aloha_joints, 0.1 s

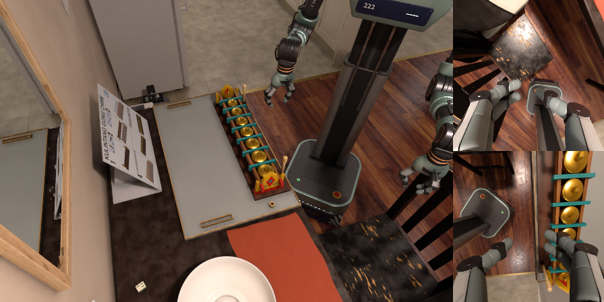R joints -14 13 127 11 -110 53, 334 -280 969, 3 -3 -100, 70 -71 4, 50, tips 0 -34 145, 12 33 147, -12 33 146. L joints 21 3 87 2 -108 94, 522 260 967, -1 1 -100, 8 -100 -1, 24, tips 0 21 145, 12 -20 147, -12 -20 146. Torso joints 875. Base. Camera 1272 -36 1800, -56 -29 -77, -46 89 0
[0.365, 0.052, 1.511, 0.038, -1.882, 1.649, 0.19, 0.000, 0.021, 0.145, 0.012, -0.020, 0.147, -0.012, -0.020, 0.146, -0.246, 0.222, 2.211, 0.195, -1.920, 0.924, 0.39, 0.000, -0.034, 0.145, 0.012, 0.033, 0.147, -0.012, 0.033, 0.146, 0.875, 0.000, 0.000, 0.000]

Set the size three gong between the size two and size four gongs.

[0.366, 0.052, 1.509, 0.038, -1.881, 1.648, 0.19, 0.000, 0.021, 0.146, 0.012, -0.020, 0.146, -0.012, -0.019, 0.147, -0.433, 0.184, 2.354, 0.143, -1.887, 0.922, 0.39, 0.000, -0.034, 0.145, 0.012, 0.033, 0.147, -0.012, 0.033, 0.146, 0.875, 0.000, 0.000, 0.000]
